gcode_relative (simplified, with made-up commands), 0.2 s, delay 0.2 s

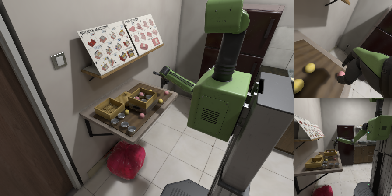R 531 -518 117, 15 -3 -99, 16 -99 5, 22, tips 15 21 124, 15 72 126, 6 43 74, -10 40 66. Base. Camera -4 578 828, 44 -69 -57, -84 -54 -1

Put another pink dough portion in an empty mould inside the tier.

G91 G1 X-3.5 Y-5.9 Z-14.4 A0.9 B0.5 C-1.7 S21.7
